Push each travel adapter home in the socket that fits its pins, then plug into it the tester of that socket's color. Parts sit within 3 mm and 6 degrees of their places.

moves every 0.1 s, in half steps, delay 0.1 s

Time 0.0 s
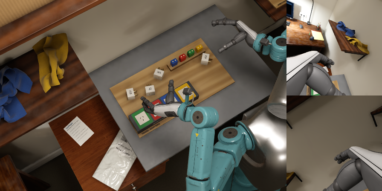C567 R554776424405530490489499599096t515488623i521606624m504606625e656776449 L498781372475541588584464540096t515512623i521394624m504394625e530790278

hold
B500501504
B500504515
B500508530
B501512544
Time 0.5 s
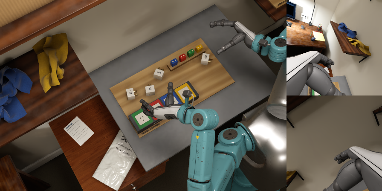C567 R549776420406530485485499599096t515488623i521606624m504606625e649776449 L495781365471541587582464544096t515512623i521394624m504394625e532790273

B501515556
B500517565
B500518570
B500518571
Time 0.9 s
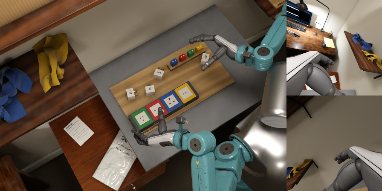C567 R530776400410530468466499594096t515488623i521606624m504606625e623776448 L487781336456541580573464559096t515512623i521394624m504394625e541790252

B500518570
B500517565
B500515557
B500512546
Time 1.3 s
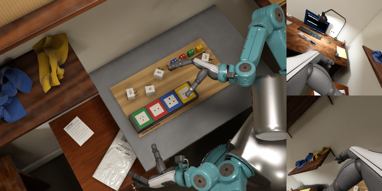C567 R514776375418530451448499586096t515488623i521606624m504606625e596776440 L485781304441541570560464572096t515512623i521394624m504394625e554790233

B500509533
B500505518
hold
hold
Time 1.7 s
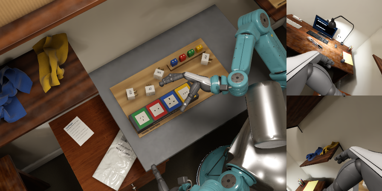C567 R510776366422530446443499582096t515488623i521606624m504606625e588776437 L486781293436541565555464576096t515512623i521394624m504394625e560790227

hold
hold
hold
L481512520500506502500t500496501i500505501m500505500
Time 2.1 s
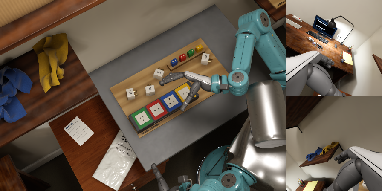C567 R511776366422530446443499582096t515488623i521606624m504606625e588776437 L486781293436541565555464576096t515512623i521394624m504394625e559790227

L462526539500514502500t500490501i500510501m500511500
L452538549503524504500t500490501i500512501m500512500
L452546551503532506500t500487500i500512500m500512500
L454552559503536508500t500488500i500511500m500512500
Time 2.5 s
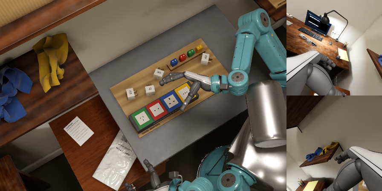C567 R511776366422530446443499582096t515488623i521606624m504606625e588776437 L478788303446538575567465566078t515500624i521408626m504407625e549795226

L453558567501536508500t500495500i500499500m500502500
L457564575499534508500t500486500i500509500m500506500
L459564579499532508500t500498500i500502500m500502500
L464564580499528508500t500497500m500505500
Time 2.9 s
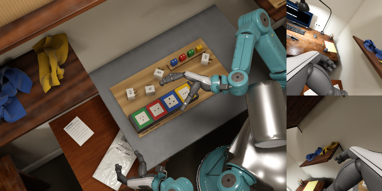C567 R511776366422530446443499582096t515488623i521606624m504606625e588776437 L469801319465536586583469547058t515488625i521416626m504414625e535804228

L468566581499526508500t500493500i500504500m500503500
L473566584499526508500t501476497i500515499m500508499
L477564585499524508500t500498500i500502500m500502500
L483562586497522509500t500509500i500496500m500499500
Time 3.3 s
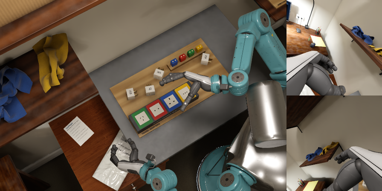C567 R511776366422530446443499582096t515488623i521606624m504606625e588776437 L464814336479535592592474530038t516475624i521425625m504420625e518818236

L487562588497522509500
L492560589497522509500e445584569
L496560590497520509500e456572569
L502558591496518509500e462564572
